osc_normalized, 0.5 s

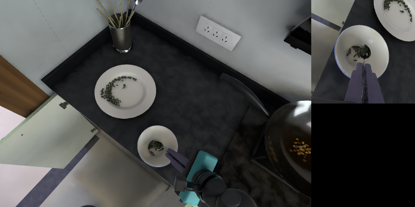R 748 -41 102, 19 54 -82, 93 16 32, 5. Camera 642 -8 676, 36 19 -91, 59 -81 7

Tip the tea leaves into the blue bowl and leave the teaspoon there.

[-0.007, 0.042, -0.012, -0.339, -0.351, 0.203, 1.00]
